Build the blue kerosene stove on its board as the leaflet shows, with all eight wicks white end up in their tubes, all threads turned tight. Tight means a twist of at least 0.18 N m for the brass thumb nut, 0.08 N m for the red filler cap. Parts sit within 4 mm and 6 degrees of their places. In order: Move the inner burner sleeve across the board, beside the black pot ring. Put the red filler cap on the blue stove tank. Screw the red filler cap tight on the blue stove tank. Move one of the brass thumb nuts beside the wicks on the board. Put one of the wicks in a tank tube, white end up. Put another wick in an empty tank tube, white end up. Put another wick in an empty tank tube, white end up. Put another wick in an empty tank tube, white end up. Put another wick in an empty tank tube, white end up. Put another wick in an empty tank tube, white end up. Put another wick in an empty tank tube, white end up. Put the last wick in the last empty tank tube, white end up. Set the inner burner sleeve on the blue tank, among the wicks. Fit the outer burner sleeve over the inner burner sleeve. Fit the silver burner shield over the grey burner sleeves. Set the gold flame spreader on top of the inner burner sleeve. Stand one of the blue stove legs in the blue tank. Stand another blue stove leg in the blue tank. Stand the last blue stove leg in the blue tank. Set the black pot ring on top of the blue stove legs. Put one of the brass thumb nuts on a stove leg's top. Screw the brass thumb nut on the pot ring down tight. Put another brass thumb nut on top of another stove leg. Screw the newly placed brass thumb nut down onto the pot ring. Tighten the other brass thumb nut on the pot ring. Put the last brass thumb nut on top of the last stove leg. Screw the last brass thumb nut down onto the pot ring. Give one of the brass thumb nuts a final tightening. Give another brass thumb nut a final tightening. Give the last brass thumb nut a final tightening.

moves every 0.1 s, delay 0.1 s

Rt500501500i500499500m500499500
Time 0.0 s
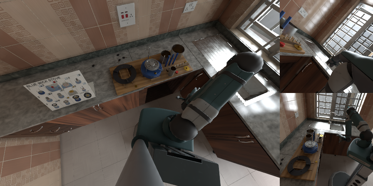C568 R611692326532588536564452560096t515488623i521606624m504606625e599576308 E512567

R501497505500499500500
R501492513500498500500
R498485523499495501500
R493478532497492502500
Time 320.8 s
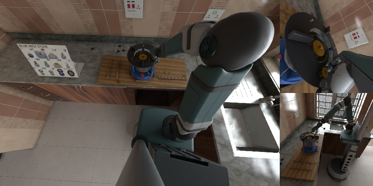C568 R528646382529593521445499584016t517524606i517568608m507544574e540534286 E512567

R496500498506486489500
R497500498506487489500
R497500498507487490500
R498500498509488490500
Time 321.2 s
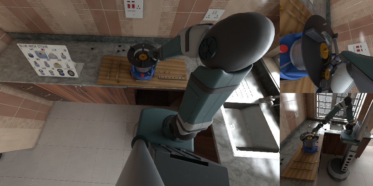C568 R527645382538586535430502571017t517524606i517569608m507544574e540534285 E512567

R499500499510488489500
R499500499508491492500
R499500499504496496500
R500500500501499499500
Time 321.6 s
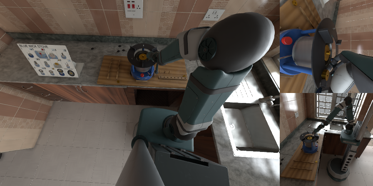C568 R526645382542576550421504561017t517524606i517569608m507544574e539534285 E512567

hold
hold
R500500500499501501500t499499501i499501500
R500500500497503503500
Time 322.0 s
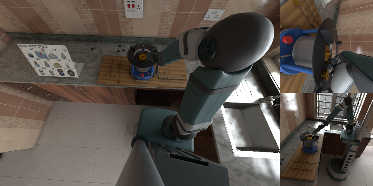C568 R526645382542575551420504560017t517524606i517569608m507544574e539534285 E512567

R501500500495505504500
R501500500493506505500i500501500
R500500500493507506500
R500500500493507506500
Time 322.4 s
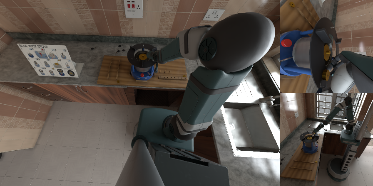C568 R526645382540581542425504566018t517524607i517570608m507544574e539534285 E512567

R501501500495505504500
R501500500497504503500
R500500500498502502500
hold
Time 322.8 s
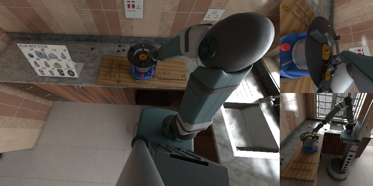C568 R526646381538586533430504571019t517524607i517571608m507544574e540534285 E512567

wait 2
Rt501505499i501495500
hold
Rt501505500i501495500
Rt500499500i500495500
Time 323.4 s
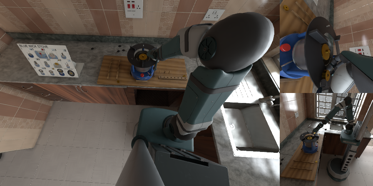C568 R526646381538586533430504571013t517527606i518566608m507544574e540534286 E512567

Rt500497500i500495500
Rt500498500i499500500
Rt500506498i501494497m500500499
Rt501515495i502487493m500500497
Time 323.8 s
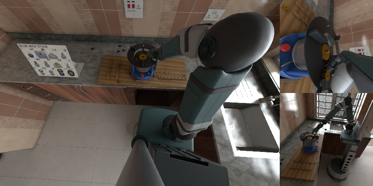C568 R526646381538586533430504571014t517525607i518564608m507544574e540534285 E512567

R501500500500500500500t502520491i504482489
Rm500500497
R501499499499502501500t503520491i504481489m500500497
R501499500497505504500m500500497
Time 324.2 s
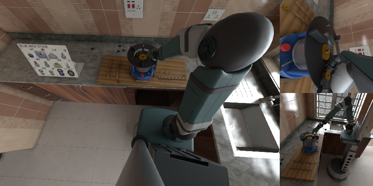C568 R526646381538586533430504571009t517529606i518563607m507544571e540534286 E512567

R501499500494508506500m500500497
R501499500493511508500m500500497
R501500500492513509500
R501500500493514509500t503519490m500500497
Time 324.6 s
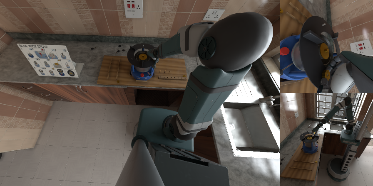C568 R526646381534591523437504578009t517529607i518563608m507544567e540534286 E512567

R501500500493514509500
R501500500494515510500
R501500500495515510500m500501498
R502500500495515509500
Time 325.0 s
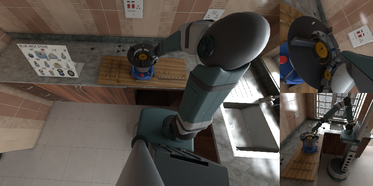C568 R526646380524597508453504588009t516529607i518562607m507544565e540535287 E512567

R502499500496515509500
R502499500496516510500
R502500500497516510500
R502500500498516510500
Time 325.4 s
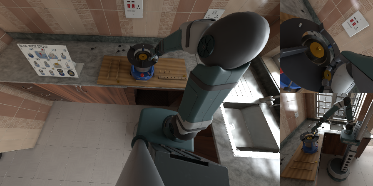C568 R525646380511599498473505596009t514530607i518562607m507545563e540535288 E512567

R503500500498516510500t507519489i503482490
R503500500499516510500
R503500500500516510500
R503500500500515510500
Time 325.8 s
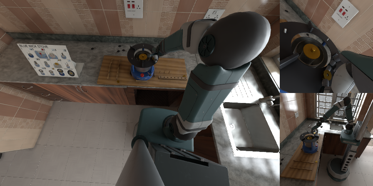C568 R525646380496600495494505600009t513530606i520562607m507545563e541535288 E512567

R503500500500515510500
R503500500501515510500
R503500500502515511500
R503500500502515511500
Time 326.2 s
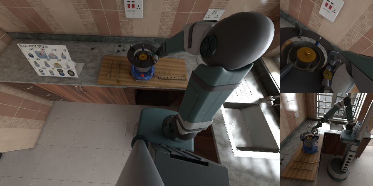C568 R525646380481598499515504599008t513531606i520563607m507545563e541534287 E512567

R503500500503514511500t510518490
R503500500504514511500
R503500500503513510500
R502500500503511509500
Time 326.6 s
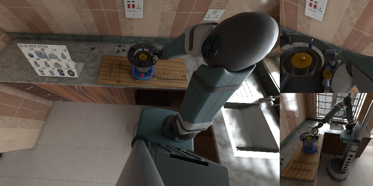C568 R524646380466594509534503594008t513531606i520563608m507545563e542534286 E512567

R502500500502507506500
R502500500501504503500
hold
R499499501500500500500
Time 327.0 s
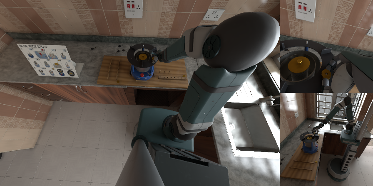C568 R524646380459590515543504590008t515530606i519563608m507545563e541534286 E512567

hold
Rt505510496i501489495
Rt499500500i500499500
Rt500498500i500502500
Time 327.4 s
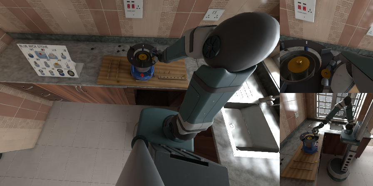C568 R524646380459590516544504590009t515530607i519563608m507545563e541534286 E512567

Rt500496500i500504500
Rt501492500i499508499m500499503
R501500501t502491500i498508499m500500506
R502500501t502493500i498505499m500500506
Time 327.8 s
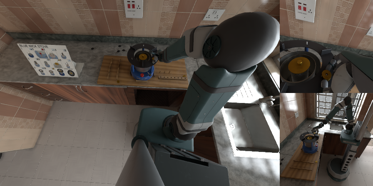C568 R524646380459590516544504590018t514524607i519570608m507544564e542534286 E512567

Rt502499500i499501500m500500506
Ri499499500m499499505
Rm499499504
Rm500500503
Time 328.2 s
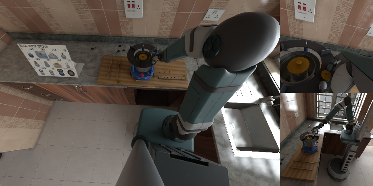C568 R525646380459590516544504590022t516521607i517572608m506544572e542534286 E512567

Rt500501500
hold
R497496500500499500500t500499500
R491490501500497499500t500499500
R481486503500492497500
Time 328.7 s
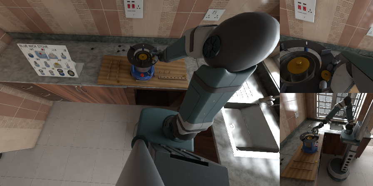C568 R524646380459590515543504590021t517522607i517572608m507544574e542534285 E512567

R471486507501488495500
R464489510501485493500
R461492511501484493500
R460494511502483492500
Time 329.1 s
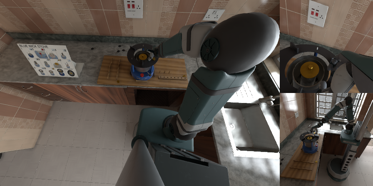C568 R514640383464593510529501596022t517521607i517572608m507544574e540533285 E512567

R459494511502483492500
R459495510502484493500
R458496509503484493500
R459498508503484493500
